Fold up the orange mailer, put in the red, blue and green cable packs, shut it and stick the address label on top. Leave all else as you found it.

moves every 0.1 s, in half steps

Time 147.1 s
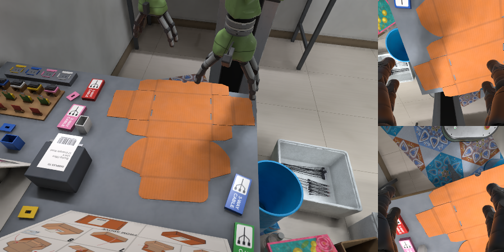C552 R472618440500600500593500463126t518426647i518574647m482574647r482426647e509577503 L528603360500600500407500537126t518574647i518426647m482426647r482574647e570556422

R496504499 L496504499t500499500i500501500m500501500r500499500
R493500474498500498500t500506500i500494500m500494500r500506500 L501504496502484498500t500494500i500506500m500506500r500494500
R489494436497500493500t500512500i500489500m500489500r500511500 L508506492505458497500t500488500i500512500m500512500r500488500
R487490409498500491500i500489500m500489500r500511500 L511508486507440497500t500489500i500512500m500512500r500488500
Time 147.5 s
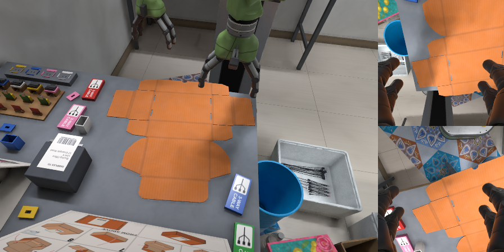C552 R471617431503600499593497463115t518435647i518565647m482565647r482435647e506576498 L529603360501600502402500518115t518565647i518435647m482435647r482565647e570556421

R485488402498500491500t500509499i500489499m500489499r500511499 L510510484507434497500t500491500i500511500m500511500r500489500
R485488402496500491500t500506500i500489500m500489500r500511500 L511508486507434497500t500494500i500511500m500511500r500489500
R485488402494500490500t500505500i500489500m500489500r500511500 L513506488505434497500t500495500i500511500m500511500r500489500
R487486403494500490500t500506500i500488500m500488500r500512500 L512506490507434497500t500495500i500511500m500511500r500489500
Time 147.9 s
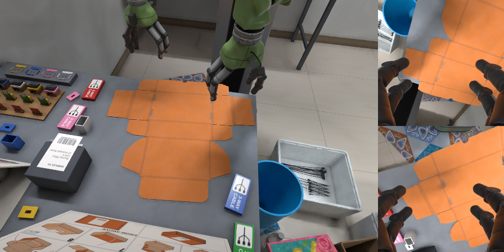C552 R468614411509600497593490464094t518443647i518553647m482553647r482447647e497571481 L532604357500600507405502470093t518557647i518448647m482448647r482552647e570556418

R486486405494500490500t500507500i500489500m500489500r500511500 L513506488507436497500t500493500i500511500m500511500r500489500
R485488402493500492500t500508500i500489500m500489500r500511500 L513508487507434497500t500492500i500511500m500511500r500489500
R485490402495500493500t500508500i500488500m500488500r500512500 L511508486507436497500t500491500i500511500m500511500r500489500
R485488400496500491500t500508500i500488500m500488500r500512500e467468419 L511508488507434497500t500491500i500512500m500512500r500488500e506500491
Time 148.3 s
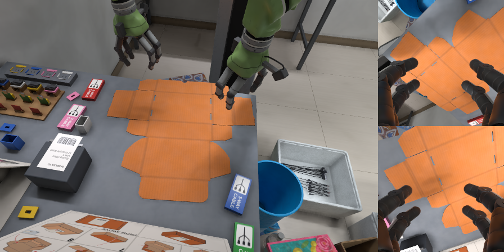C552 R466611391516599495592483464071t518452647i518539647m482539647r482461647e490564464 L535605355497599511429506430071t518547647i518460647m482460647r482540647e572557415

R485488402494500490500t500509500i500488500m500488500r500512500 L513508488507434497500t500491500i500512500m500512500r500488500
R487492428t500509500i500488500m500488500r500512500 L513508488507434497500t500492500i500512500m500512500r500488500
R491496465t500511500i500488500m500488500r500512500 L513506488507436497500t500490500i500513500m500513500r500488500
Rt500512500i500488500m500488500r500512500 L512508490507436495500t500488500i500512500m500512500r500488500
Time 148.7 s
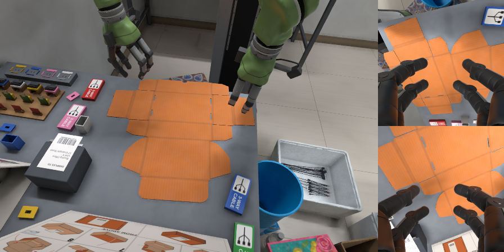C552 R464609379520598494591480464049t518462647i518527647m482527647r482473647e484557452 L538606353494599513464510407049t518538647i518473647m482473647r482527647e574558413

Rt500512500i500494500m500494500r500506500 L514506491507434497500t500488500i500506500m500506500r500494500
Rt500512500i500495500m500495500r500505500 L515506489507434497500t500487500i500504500m500504500r500495500
Rt500503499i500497499m500497499r500503499 L513508488507434497500t500495499i500507498m500507498r500493498
Rt500510497i500483494m500483494r500517494 L511508488507436497500t500485494i500524490m500524490r500476490
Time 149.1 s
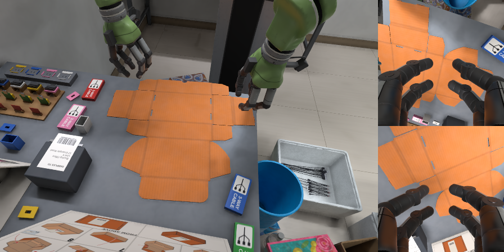C552 R464609379519598493591480464027t518475646i518519646m482519646r482481646e484558452 L542607351488598514518516403025t518523646i518483646m482483646r482517646e577561411

Rt500503500i500499500m500499500r500501500 L511508488507436497500t500496500i500501500m500501500r500499500
R498504500t500503501 L513506488507434497500t500490497i500510496m500510496r500490496
Rt500499501i500505502m500505502r500495502 L514506491507434497500t500503503i500487505m500488505r500512505
Rt500501501i500504501m500504501r500496501 L512508490507434497500
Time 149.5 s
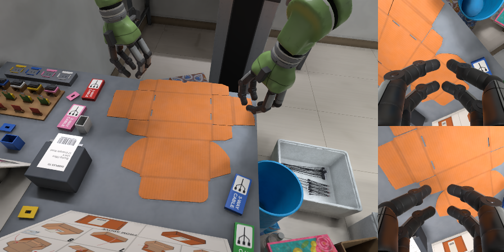C552 R464609379519598493591480464021t518479646i518517646m482517646r482483646e485558452 L545608348484598512560520423012t518516645i518488645m482488645r482512645e580564411

Rt500502500 L512508490507434497500i500490503m500490503r500510503
L513508488507434497500
L513508488507436497500
L508506492505452497500
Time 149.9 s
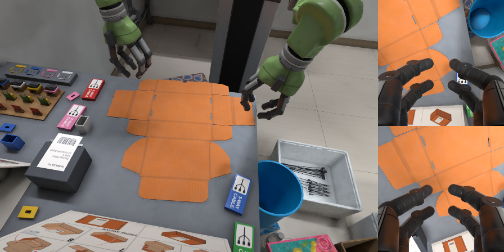C552 R464609379519598493591480464021t518481647i518518647m482518647r482482647e485558452 L548609346481598508589521459022t518519647i518481646m482481646r482519646e582567412

L503504497502476498500
hold
hold
hold
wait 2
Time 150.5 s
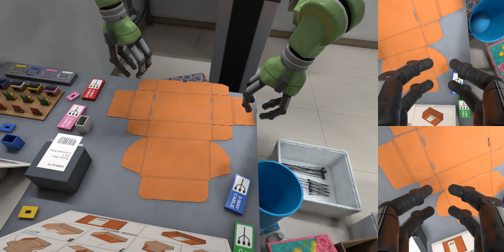C552 R464609379519598493591480464021t518481647i518518647m482518647r482482647e485558452 L548609346480598508591521464022t518519647i518481646m482481646r482519646e583568412

R496508499 L495504497
hold
L496504499
R497502497
hold
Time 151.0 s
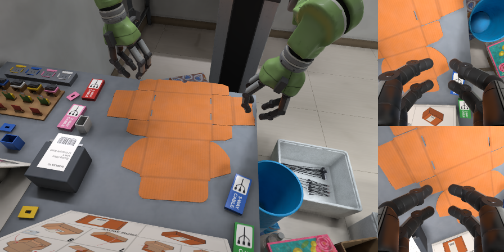C552 R464610379519598493591480464021t518481647i518518647m482518647r482482647e484558452 L548610346480598508591521464022t518519647i518481646m482481646r482519646e583567412

hold
B500495504
R496504499 B500485512
B500472522
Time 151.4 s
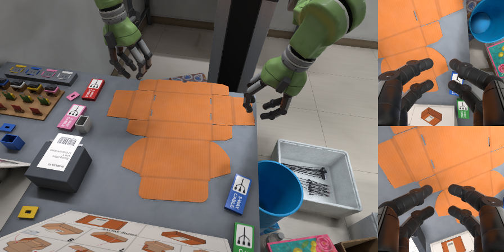C552 R465610378519598493592480466021t518481647i518518647m482518647r482482647e483558452 L549610346480598507591521466022t518519647i518481646m482481646r482519646e582567413

B499461530
B500452536
B500445541
B501441545
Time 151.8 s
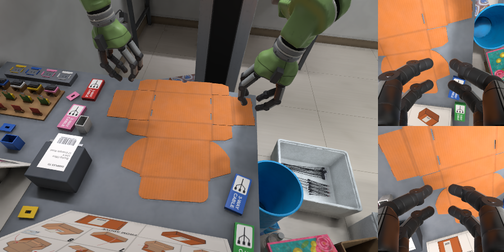C552 R458610375520598495595479477021t518481647i518518647m482518647r482482647e471558451 L545609353480598505595521477022t518519647i518481646m482481646r482519646e573567422

B501439548
B501441547
B500444544
B500450539
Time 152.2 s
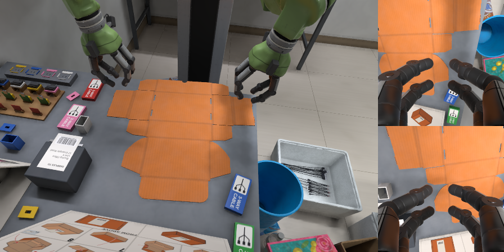C552 R454610370520598498597480490021t518481647i518518647m482518647r482482647e456558447 L543610360479598502597521490022t518519647i518481646m482481646r482519646e562568433

B500458532
B500468524
B500479516
hold
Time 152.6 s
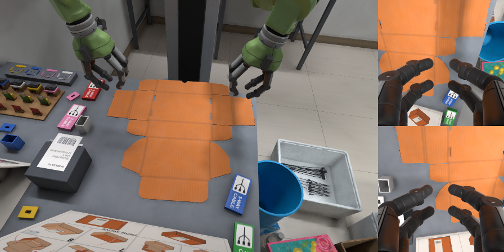C552 R451610367521598499598479496021t518481647i518518647m482518647r482482647e448558444 L540610363479598501598521496022t518519647i518481646m482481646r482519646e554568438

hold
hold
hold
hold
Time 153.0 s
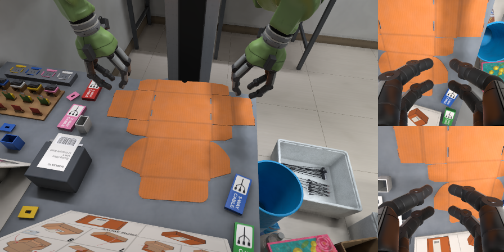C552 R452610368520598499598480496021t518481647i518519647m482518647r482482647e448558444 L542610364479598501598521496022t518519647i518481646m482481646r482519646e554568438

hold
hold
hold
hold
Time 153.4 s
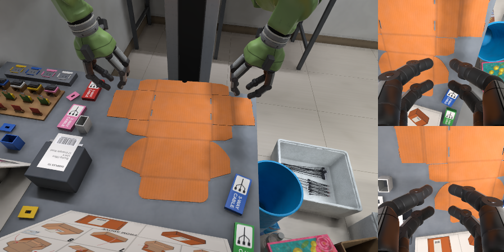C552 R452610367520598499598480496021t518481647i518518647m482518647r482482647e448558444 L541610363479598501598521496022t518519647i518481646m482481646r482519646e554568438

hold
hold
R500504502 L500504502
R500516502e500514498 L500516502e500514498
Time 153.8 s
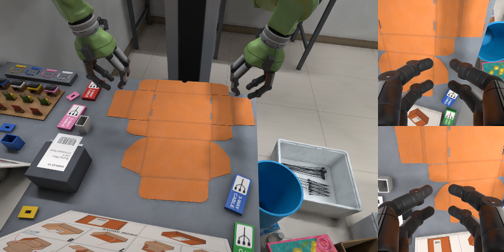C552 R452611367520598499598480496021t518481647i518518647m482518647r482482647e448558444 L541610363479598501598521496022t518519647i518481646m482481646r482519646e554568438

R500532502e500530498 L500532502e500530498
R500546502e500542498 L500546502e500542500
R500554500e500546500 L500554500e500544500
R500554502e500548500 L500554502e500546500
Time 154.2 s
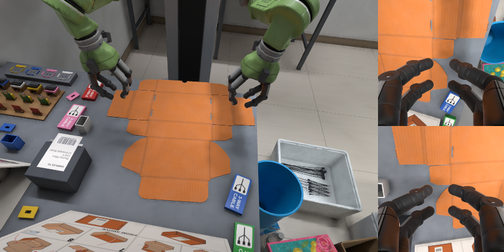C552 R452621367520598500598480496021t518481647i518518647m482518647r482482647e448566444 L541620363479598501598521496022t518519647i518481646m482481646r482519646e554576438

R502548502e500546500 L502548502e500546500
R502544502e500544500 L502544502e500546500
R502546502e500544498 L502546502e500546498
R500546502e500544498 L500546502e500544498
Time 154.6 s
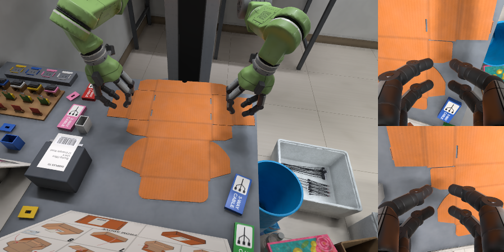C552 R452630367520598499598480496021t518481647i518518647m482518647r482482647e448576444 L542630363479598501598521496022t518519647i518481646m482481646r482519646e554586438

R500544502e500544498 L500544502e500542498
R500532502e500538498 L500534502e500538498
R500518502e500522498 L500518502e500524498
hold
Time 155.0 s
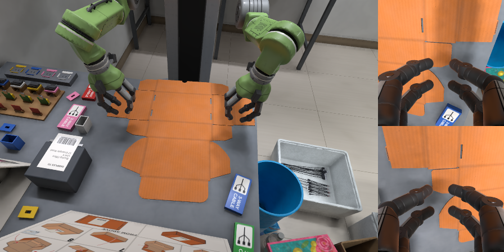C552 R452636367520598499598480496021t518481647i518518647m482518647r482482647e448584444 L541636363479598501598521496022t518519647i518481646m482481646r482519646e554593438

hold
hold
hold
R503546505 L503548507
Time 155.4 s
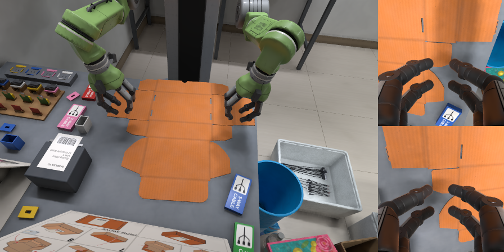C552 R452636367520598499598480496021t518481647i518519647m482519647r482482647e448584444 L541636363479598501598521496022t518519647i518481646m482481646r482519646e554593438

R506588510 L506592511
R506600510 L504602511
R503582503498500500500 L499582504
R503560503 L495560503
